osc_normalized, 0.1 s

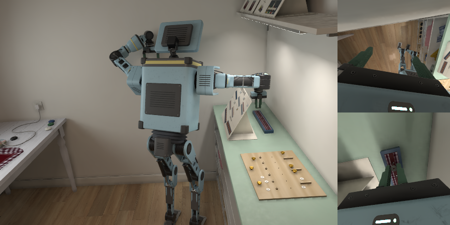R 489 -486 870, -1 0 -100, 37 -93 0, 17. L 379 338 1249, 0 0 -100, 0 -100 0, 110. Base. Camera -1523 -741 1670, 83 42 -37, 42 -90 -10

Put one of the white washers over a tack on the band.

[-0.001, 0.006, -0.050, 0.000, -0.014, 0.000, 0.78, 0.000, 0.000, 0.000, 0.000, 0.000, 0.000, -1.00, 0.000, 0.000, 0.000]
